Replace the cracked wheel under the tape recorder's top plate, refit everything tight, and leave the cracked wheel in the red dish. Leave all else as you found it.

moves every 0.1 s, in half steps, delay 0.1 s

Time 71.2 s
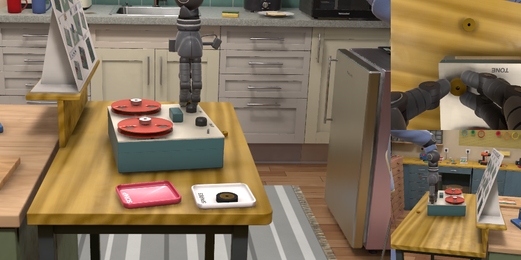C517 R496600658500600500523500403012t500481676i515516678m485516678e567480735

R498496496499402502500e505488494
R501498496500402500500
R499498494500402500500e501482486
R499496494500400500500
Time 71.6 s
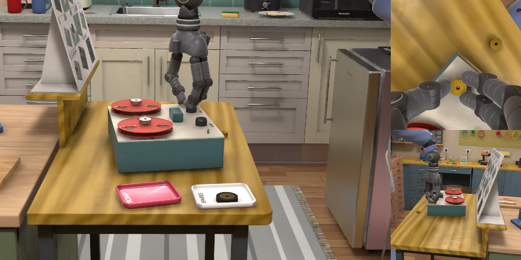C517 R496600658500600500581500441012t500482676i515516678m485516678e568478733

R502496494500400500500
R502498494500400500500e504484488
R502498494499400502500
R502496494499398502500e505480486
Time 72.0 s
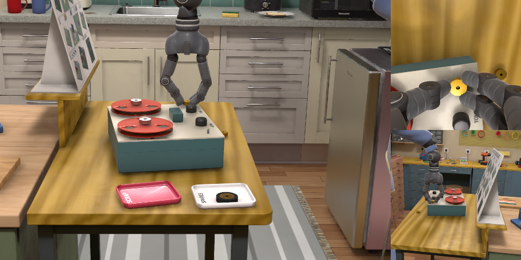C517 R495600658501600500600500510012t500482676i515516678m485516678e568473730

R504498495500398500500
R504498495500396500500
R504498495500396500500e505482486
R505496496500396500500
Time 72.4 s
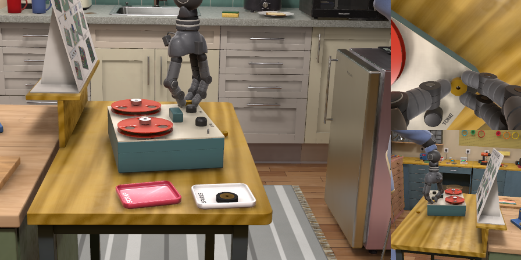C517 R495600657500600500567500574012t500482676i515517678m485516678e569469726

R505496496500396500500e506480482
R505498496500396500500
R504498498500398500500e506480482
R504498498498396499500
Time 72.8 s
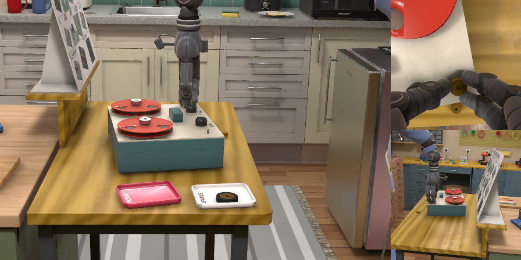C517 R496600657500600500498500600012t500482676i515517678m485516678e571464722

R504496498500396500500e506480482
R503498500500396500500
R503498500500424500500e504484485
R501496498500464500500
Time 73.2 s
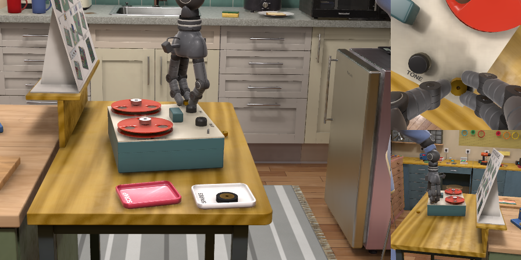C517 R497600657500600501430500572012t500482676i515517678m485516678e572459718

R501498498500490500500
Rt500504498i500495498m500497499
hold
R502498497500502500500t500502499i500498499m500499499
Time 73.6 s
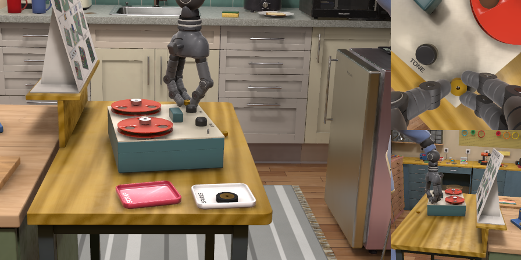C517 R497600657500600500420500559012t500482676i515516678m485516678e573458717

R502498497500506500500t500501500i500501500m500501500e494518518
R502498497500508500500t500499500i500502500m500502500e492526527
R501498498500508500500t500497500i500503500m500502500e492528527
R501498496500530500500t500496500i500503500m500503500e485554546
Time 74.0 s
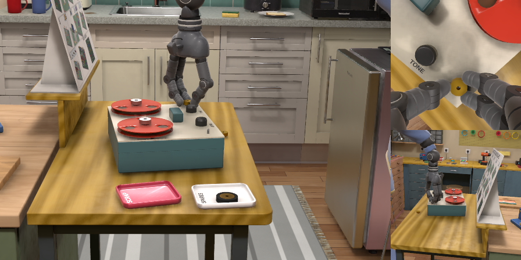C517 R497600657500600500422500562014t500481676i515518678m485518678e572460719

R501496496500566500500i500503500m500503500e475586569
R498496499500590500500t500499500m500503500
R498498499500598500500i500502500m500501500
R499496494503598500500t500499500m500501500
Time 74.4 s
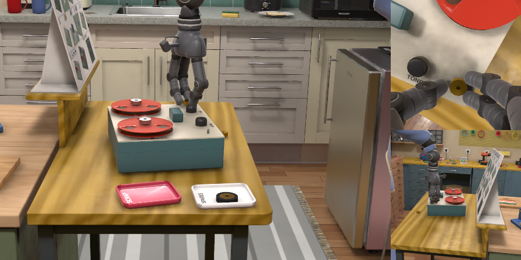C517 R496600657500600499452501588021t500477676i515521678m485521678e569472730

R500496493503598500500
R500498497500598500500
R500498500500598500500e495524516
R498496499500598500500
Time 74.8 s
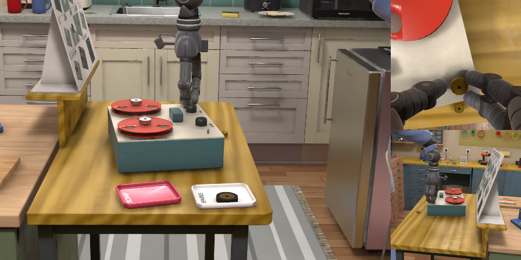C517 R496600657500600500522500598023t500477676i515522678m485522678e567478733

R500498497502598501500e493518510
R500498500502596501500e497514508
R500496500500596500500e500504503
R500498500500598500500
